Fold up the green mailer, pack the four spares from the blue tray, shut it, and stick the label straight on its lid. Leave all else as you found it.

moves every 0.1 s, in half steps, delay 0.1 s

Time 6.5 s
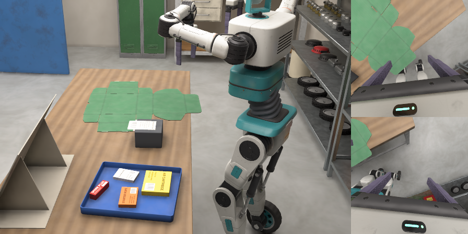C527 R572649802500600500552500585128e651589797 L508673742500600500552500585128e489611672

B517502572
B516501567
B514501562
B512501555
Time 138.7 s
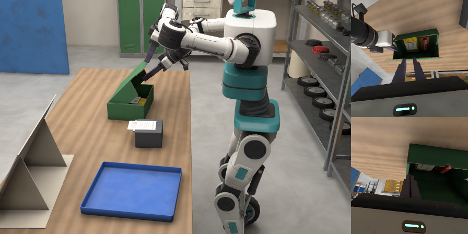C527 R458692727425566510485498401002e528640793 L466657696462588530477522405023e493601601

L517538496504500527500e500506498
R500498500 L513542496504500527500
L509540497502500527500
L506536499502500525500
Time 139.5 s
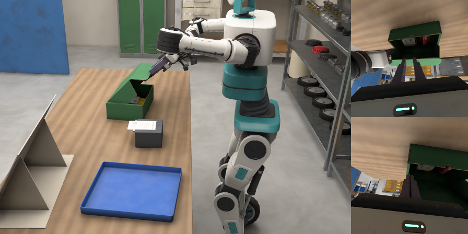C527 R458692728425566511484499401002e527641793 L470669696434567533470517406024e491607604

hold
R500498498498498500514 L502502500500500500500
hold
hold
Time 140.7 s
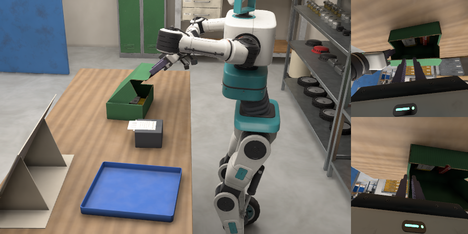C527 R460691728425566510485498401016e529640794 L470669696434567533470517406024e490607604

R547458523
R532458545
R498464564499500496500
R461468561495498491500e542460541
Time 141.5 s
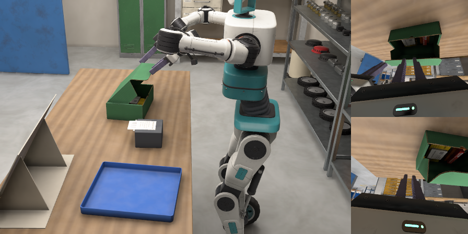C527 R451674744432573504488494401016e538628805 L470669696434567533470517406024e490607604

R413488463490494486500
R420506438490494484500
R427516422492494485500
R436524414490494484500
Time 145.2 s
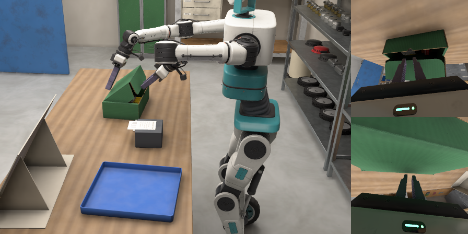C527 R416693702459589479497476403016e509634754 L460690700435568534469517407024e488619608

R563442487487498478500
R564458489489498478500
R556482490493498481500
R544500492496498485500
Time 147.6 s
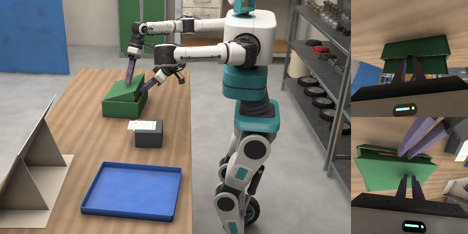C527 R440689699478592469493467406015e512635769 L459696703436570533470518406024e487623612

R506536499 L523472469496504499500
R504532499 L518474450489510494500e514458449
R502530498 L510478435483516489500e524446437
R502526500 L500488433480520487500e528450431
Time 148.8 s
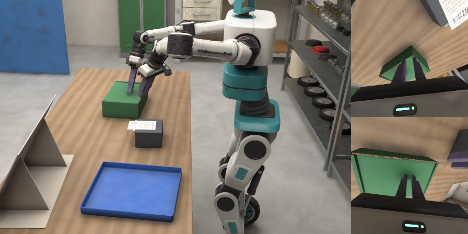C527 R442699699479593469493467406015e513640769 L459690670470592526436501423024e500605584

R483454532495498521500 L488500446487532482500
R477462543496496528500 L488500446489532482500
R475470547495496532500 L488502446489532480500
R475476549495496532500 L488502446491530480500
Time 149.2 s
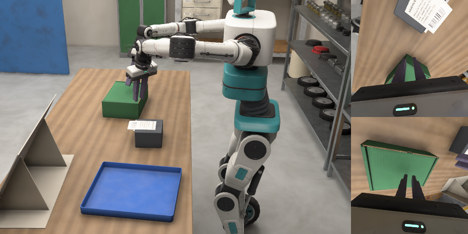C527 R439690705467588466500464407016e517638778 L456689659489597523420505440024e502607581

R475476549495496532500 L488498448493530481500e493504509
R477476545498496530500 L488500444495532479500
R482480540498498526500 L486500445495532479500
R485484530497498520500 L486500445497532479500
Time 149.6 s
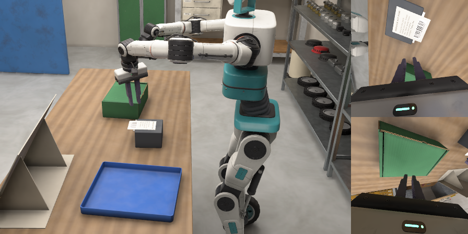C527 R434685716448577462512463408016e525640790 L454689646509598518410516460024e500609582

R489488523498498514500 L486498445499530480500
R494494513499500508500 L486498443499530480500
L486498445501530480500
R500500500 L485502449503528480500
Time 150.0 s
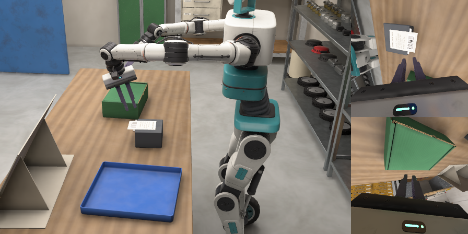C527 R431682721440570461517463409016e530642795 L451689634528595513407530481024e496612588

L487506454503526482500
L491514464502520486500
L495520477501512490500
L498514488499506496500
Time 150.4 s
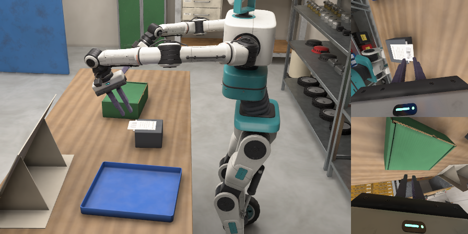C527 R431682721440570461517463409016e530642795 L448690624543590509410544499024e491618599

hold
hold
L500500500500500500500
hold
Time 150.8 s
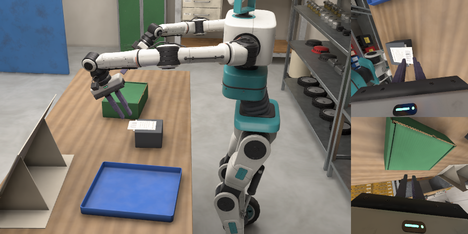C527 R431682721440570461517463409016e530642795 L448692623545589508411545502024e490620601

hold
hold
R499502496 L501500496 B500500499
R497502493500498500500 B500500497
R497500493 L499500494500498500500 B499500494
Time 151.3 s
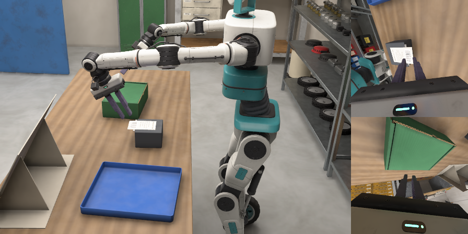C527 R431682721440570461517463409016e530642795 L448692623546589508411546502024e490620601

R495498493 L501500492 B499500491
R496498489500498500500 L504500488500498500500 B499500489
R492500483500496500500 L504500484500496500500 B499500487
R491502476500496500500 L505500481500496500500 B499500485
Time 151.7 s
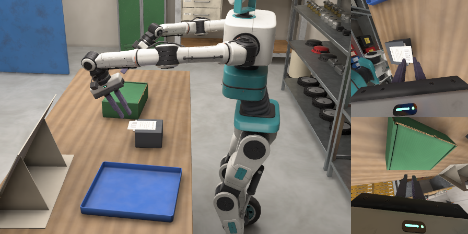C527 R432682723439570462516463408016e532642795 L447692624546589507411546503024e488620602

R490500472500496500500 L507500477500496500500 B498500483
R488498470500494500500 L508500473500494500500 B498500482
R487500466500492500500 L511500469500492500500 B498500481
R486500461500492500500e479494477 L509500465500492500500 B498500479
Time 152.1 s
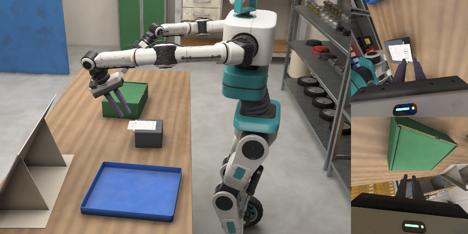C527 R432682725439570462514463408016e534642793 L446692626546589507411546504024e487620602

R486500459500492500500 L510500463500492500500 B498500478
R486500457500492500500 L512500461500492500500 B498500477
R484500455500492500500 L514500458500492500500 B498500477
R483500453500492502500 L515500456500492500500 B498500477
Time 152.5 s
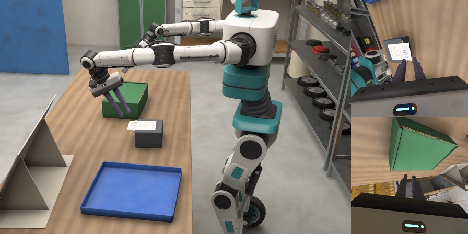C527 R433682726439570463514463408016e537641791 L446692628546589507411545505024e485619600

R481500451500492502500 L515500456500490500500 B498500477
R483500451500492500500 L514500458500490500500e518490462 B498500477
R483498451500490500500 L514500458500492500500 B498500478
R483500453500490500500 L512498457500492500500 B498500479
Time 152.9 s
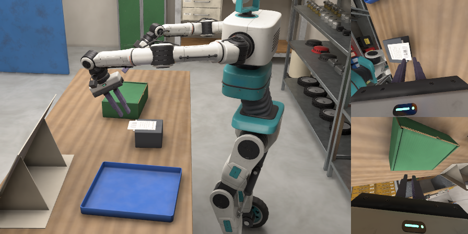C527 R432682726439570463514463408016e540641786 L446692628545589507411545505024e484618598

R483500453500492500500 L512500457500492500500 B498500481
R484500455500492500500 L514500458500492500500 B498500482
R486500457500492500500 L514500462500492498500 B498500483
R487498462500494502500 L511500465498492498500 B498500485
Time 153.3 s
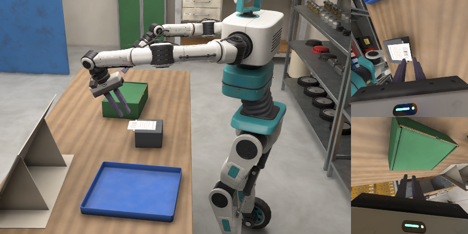C527 R432682725439570462514463408016e542641781 L446692627545589507411545505024e484617595

R489498464500494502500 L511500469498494500500 B499500487
R491500468500494500500 L510500471500494500500 B499500489
R490500472500494500500 L508500473500494500500 B499500491
R491500476 L507500477500496500500 B499500494
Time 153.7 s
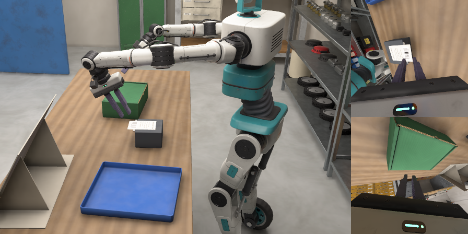C527 R432682724439570462515463408016e543640777 L447692625545589507411545503024e485617594

R495500481500498500500 L507500483500496500500 B500500497
R496500483500498500500 L506500487
R496500489500498500500 L503500490
R497500493 L503500494
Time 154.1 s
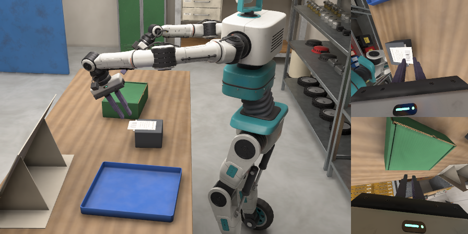C527 R431682721440570461517463409016e542640774 L448692623545589508411545502024e486618591

L503500496500498500500
R500500498
hold
R500500500
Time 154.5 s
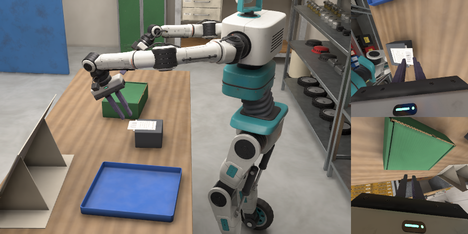C527 R431682720440570461517463409016e541640773 L448692622545589508411545501024e487618590

hold
hold
R500500500 L500506500501500496508
L502512502499500490500
L502518502499500482500
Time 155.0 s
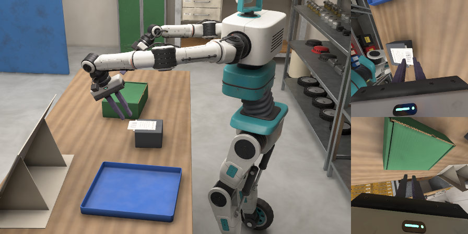C527 R431682720440570461517463409016e541640773 L448693622547588508412547501024e486618591

L502522500499502478500
L502524500500502476500
L504524503499500478500
L514524504500500488500
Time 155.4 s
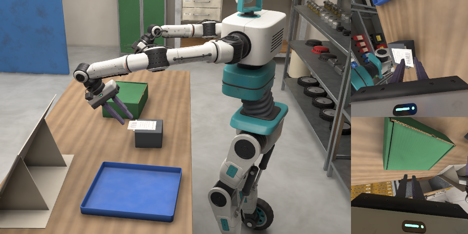C527 R431682720440570461517463409016e541640773 L449697622562578508421562501032e479623603

L522524503
L522518501
L516510500
L510492499
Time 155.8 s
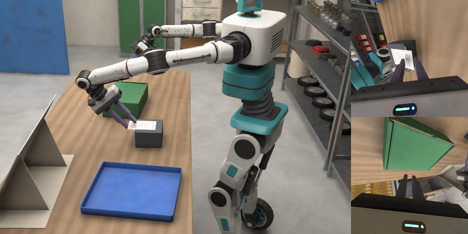C527 R431682720440570461517463409016e541640773 L453702623564576508423564502032e479626604

L506478499
L504482501
hold
hold
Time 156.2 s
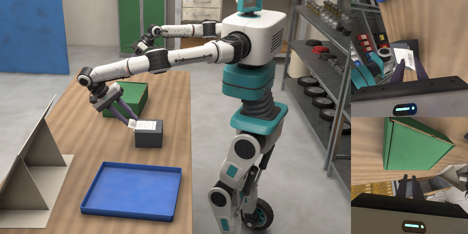C527 R431682720440570461517463409016e541640773 L454699623564577507423564501032e480624600

hold
L502498500500500500468
L502496500
L502494500
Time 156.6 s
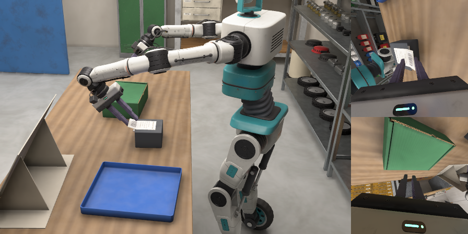C527 R431682720440570461517463409016e541640773 L454699623564577507423564501032e481624600

L502492500
L502494500
L506496501
hold
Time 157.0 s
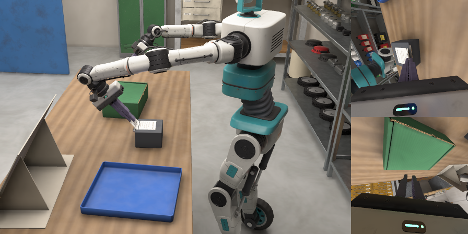C527 R431682720440570461517463409016e541640773 L454697623564577507423564501000e481624600

L502494500
L504480499
L506462499
L510442499
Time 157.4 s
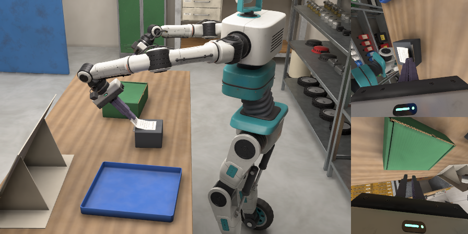C527 R431682720440570461517463409016e541640773 L455694623564577507423564501000e481623598

L512426500500502500500
L514422502501508504500
L513428506505514509500e520464475
L506452513506522515500e515466484
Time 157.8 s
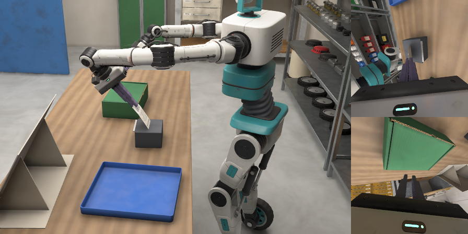C527 R431682720440570461517463409016e541640773 L458678623562579505421561505000e485617593

L501478518506530517500
L497492520503532519500
L495494521503532519500
L497492522504534517500
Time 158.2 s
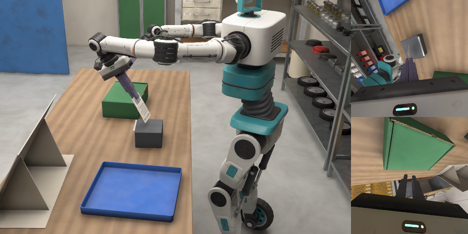C527 R431682720440570461517463409016e541640773 L458673627550586496417550525000e488612590

L494492523504534517500
L494494525502534516500
L496494526500534516500
L496492528500534514500
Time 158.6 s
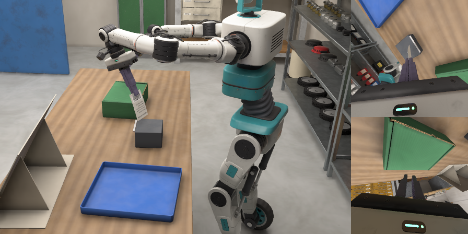C527 R431682720440570461517463409016e541640773 L457672632536592486421539547000e488610591

L494492527500536512500
L494494527498536512500e494484515
L496494530496536514500e493482517
L496494530496536512500e493484519
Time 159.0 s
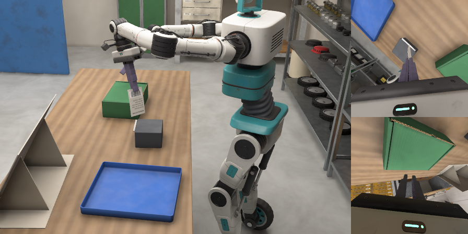C527 R431682720440570461517463409016e541640773 L456670638521595476433532567000e486607593

L494494529497536510500
L494494529497536510500
L495494532495536509500
L495494532493536509500
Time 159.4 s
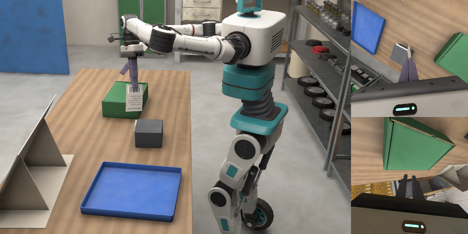C527 R431682720440570461517463409016e541640773 L454669645506595469452529583000e485604598

L493496531493536509500
L493498531493536507500
L495498532493536507500
L495496534493538507500
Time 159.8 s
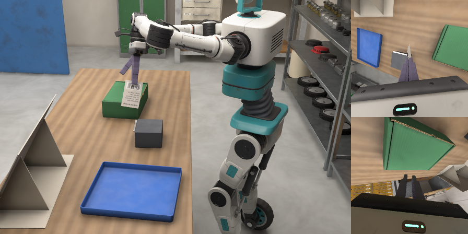C527 R431682720440570461517463409016e541640773 L453668652491593464475533591000e482602604

L493498533493538507500e494484527
L493500533491536507500
L493498533491536507500
L493500533491536507500
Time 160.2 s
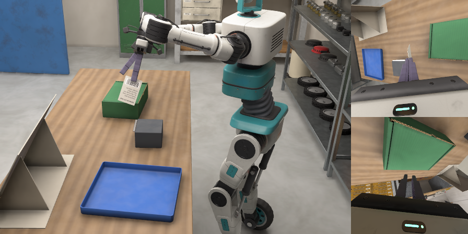C527 R431682720440570461517463409016e541640773 L452668660475590463499538592000e481599610

L495500534491536507500
L495502536489536506500
L493504535489536506500
L493504535489536506500
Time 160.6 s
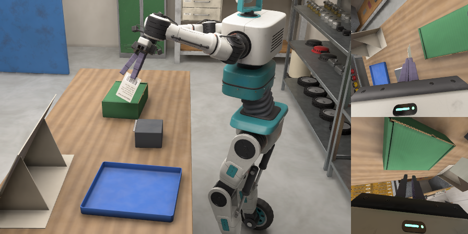C527 R431682720440570461517463409016e541640773 L450668667461585465522546586000e479598616

L493504535489536508500
L493504535489536508500
L494506538487534508500
L494506538487534508500
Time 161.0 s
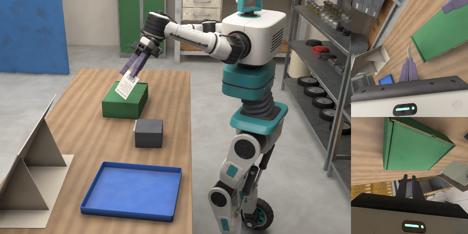C527 R431682720440570461517463409016e541640773 L449669675447579470541555573000e478597622

L492508537487534508500
L493510535486534510500
L492510537486534512500e501494533
L492512537486534512500
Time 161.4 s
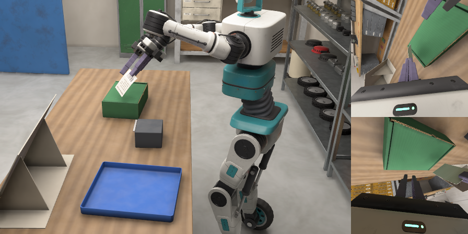C527 R431682720440570461517463409016e541640773 L447671683434572477553566553000e478597628

L494512540484534512500
L494514538484532512500
L492516537484532514500
L492516539484530516500
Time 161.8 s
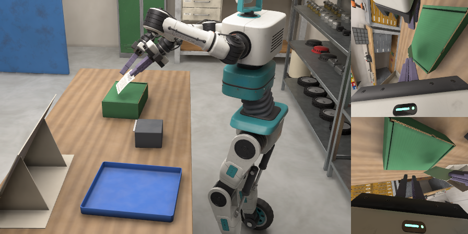C527 R431682720440570461517463409016e541640773 L446674692423563487557576530000e478596636

L494518540482530515500
L494520540482528515500
L492520537481526517500
L493516531484522516500
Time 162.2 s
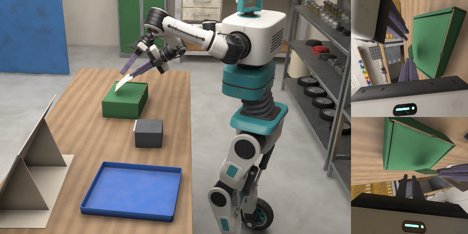C527 R431682720440570461517463409016e541640773 L444678700414552497551586507000e478598645

L494512523488516510500
L498506514493508505500
hold
hold
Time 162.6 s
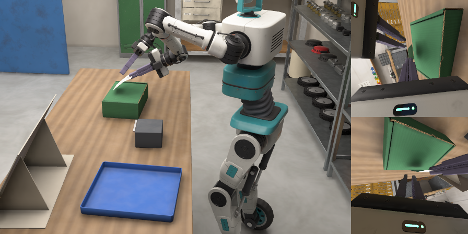C527 R431682720440570461517463409016e541640773 L443680705411545501545589495000e479600652

hold
hold
R498506486 L496514499500502500500
R494512471 L494526499
R492518460 L498528500
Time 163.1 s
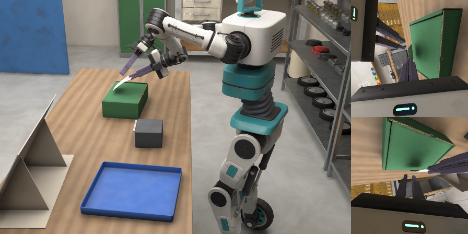C527 R431683718440570460517463409016e541640772 L443682705411546502545589494000e479601652

R490518456 L506526501
R490520456 L512528500
R490520456 L515528496
R491516462 L515530496
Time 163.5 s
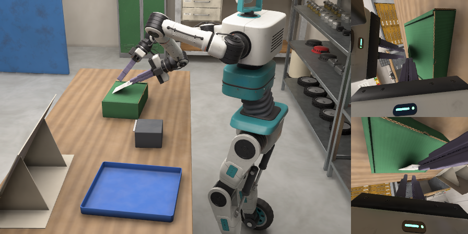C527 R428687708440570461517463409016e538641765 L444688705411545502545589494000e478605655

R494514471500498500500 L512530500
R496522483 L510528499
R499530496 L506526499
R500530500 L504522499
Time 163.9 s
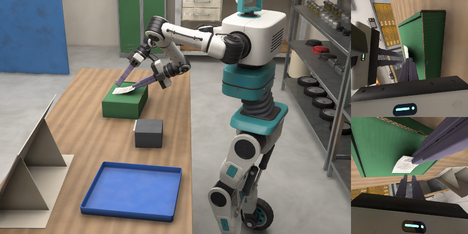C527 R427692703441570460518463409016e537643759 L447694704411545502545589494000e478610658

R500528502 L502516500
R498522502
R500518500
R500516498
